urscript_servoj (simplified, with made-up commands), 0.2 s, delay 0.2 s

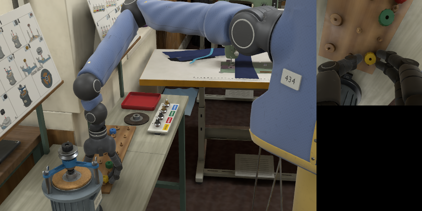R joints 4 89 -28 121 -71 -14 -33, 445 -595 33, -1 -1 -100, -89 46 0, 32, tips 0 -28 176, 15 26 178, -15 27 178. Torso joints 747. Base. Camera 1063 538 936, -55 -71 -44, -78 63 -4
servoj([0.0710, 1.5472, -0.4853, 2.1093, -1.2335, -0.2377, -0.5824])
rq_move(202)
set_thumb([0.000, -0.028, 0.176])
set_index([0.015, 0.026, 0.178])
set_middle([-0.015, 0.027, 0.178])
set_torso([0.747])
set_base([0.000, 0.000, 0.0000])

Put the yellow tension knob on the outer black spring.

rq_move(228)
set_thumb([0.000, -0.019, 0.176])
set_index([0.015, 0.018, 0.178])
set_middle([-0.015, 0.020, 0.178])
set_base([0.000, 0.000, -0.0002])
